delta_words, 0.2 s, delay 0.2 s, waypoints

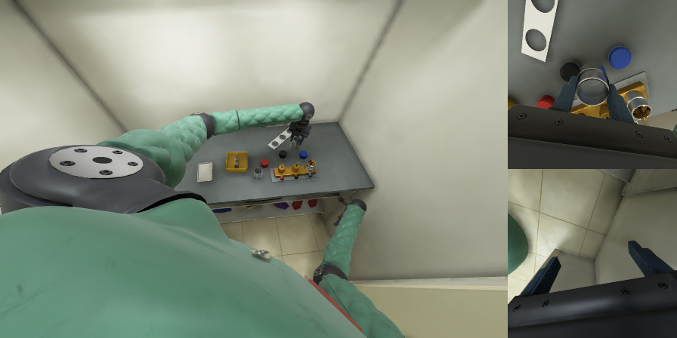R 567 1100 350, 0 100 0, 78 0 62, 110. L 249 738 698, 0 100 0, 84 0 -54, 46. Base. Head 34 55. Camera 1677, 0 83 56, 100 0 0

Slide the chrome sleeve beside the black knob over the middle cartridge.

R right 0 L left 4 up 52 near 83 ccw 16 close 10 B500500500
